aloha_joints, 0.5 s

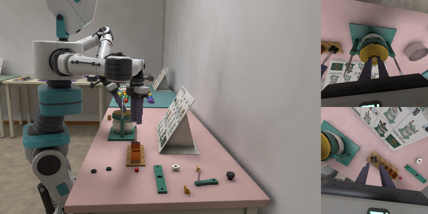R joints 90 68 -91 129 -91 89 52, 348 -269 146, 0 0 -100, 16 -99 0, 38. L joints 118 -3 -114 122 75 -67 123, 360 -40 147, 47 -5 -88, 10 99 0, 20. Torso joints 384. Base. Camera -62 -1310 474, 45 87 -23, 89 -45 4
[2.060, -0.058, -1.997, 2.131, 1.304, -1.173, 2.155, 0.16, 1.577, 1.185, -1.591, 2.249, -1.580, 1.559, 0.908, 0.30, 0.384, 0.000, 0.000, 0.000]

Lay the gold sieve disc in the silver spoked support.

[2.034, -0.073, -2.021, 2.126, 1.267, -1.168, 2.179, 0.08, 1.577, 1.185, -1.592, 2.250, -1.580, 1.559, 0.909, 0.30, 0.384, 0.000, 0.000, 0.000]
